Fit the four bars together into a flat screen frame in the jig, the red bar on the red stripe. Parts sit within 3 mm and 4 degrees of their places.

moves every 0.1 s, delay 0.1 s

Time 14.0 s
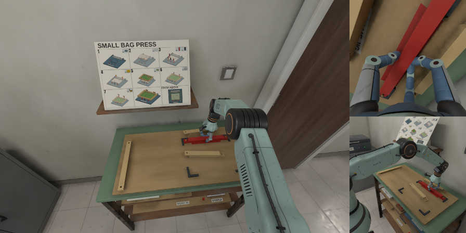C541 R553677399487599489487509599020t500474647i507512641m493512641e556575328

R500501501t500501500i499500500m501500500
R499500501502500500500t500498500i502501500m498501500
R500498501504500501500t500496500i504502501m496502501
R500497500504500501500t500491499i514505502m486505502
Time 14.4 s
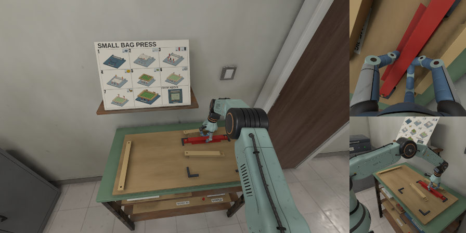C541 R553677399487599491487508599023t500472647i507513642m493513641e556574328

R500497500503501500500t500491499i518504504m484504504
R500498500502501500500t500495500i516503504m485503504
R500496500t500501500i510501503m490501503
R499488502501499501500i506500501m494500501
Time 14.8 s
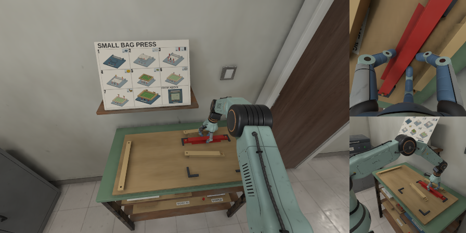C541 R552676399486599496488503599046t500463647i523517645m478517645e556570326

R497480505m496500501
R494478514503500500500i502500500
R490482524505499500500
R487494530506498501500
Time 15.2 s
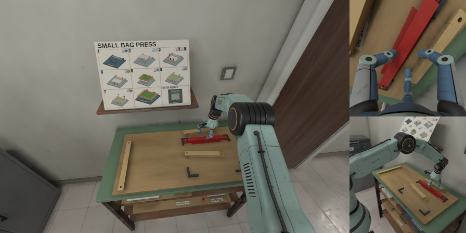C541 R551669402486599498487500599051t500466647i529517646m472517647e555567326

R487503532506499501500
R490507525505499501500
R494506516504499501500
R497503507
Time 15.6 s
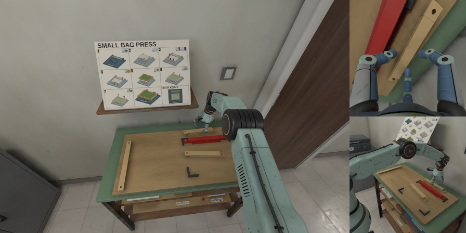C541 R546668414484599505485492599052t500466647i529517646m471517647e554577329

hold
hold
hold
R500505500
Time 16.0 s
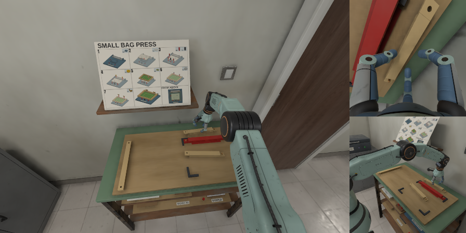C541 R545669416484598507485490598052t500466647i529517646m471517647e553579329

R500510500
R500513500
R500513501
R500512500
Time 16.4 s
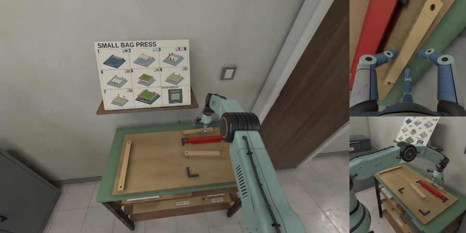C541 R545673416484598507485490598052t500466647i529517646m471517647e553581330

R500509500
hold
hold
Rt500506500i496497501m505497500
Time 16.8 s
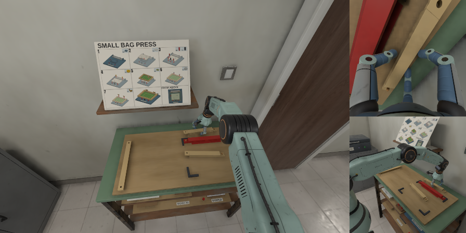C541 R545676416484598507485490598051t500466647i529517646m471517647e553583330

Rt500512500i491494501m510493500
Rt500512500i490494500m510493500
Rt500509500
Rt500507496i491494495m509494495
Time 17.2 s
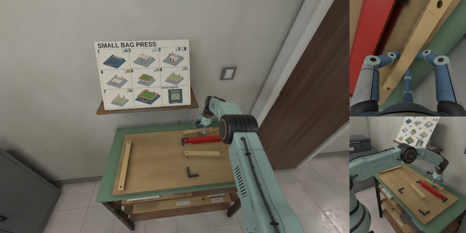C541 R545676416484598507485490598038t500473647i523514648m477514647e553583330

Rt500515492i483489489m518489489
Rt500521489i477485485m524484484
Ri483486489m517486489
R500500500t500523490i485486491m515486490
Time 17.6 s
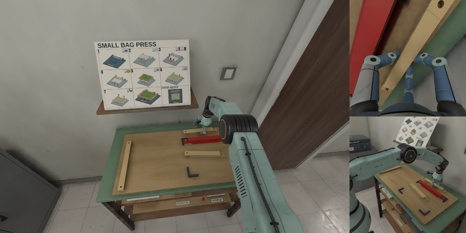C541 R545677416484598507485490598024t500474646i511512642m489512642e553583330

Ri490486492m510486492
Ri490486492m510486492
R501498500
R503489498500503500500
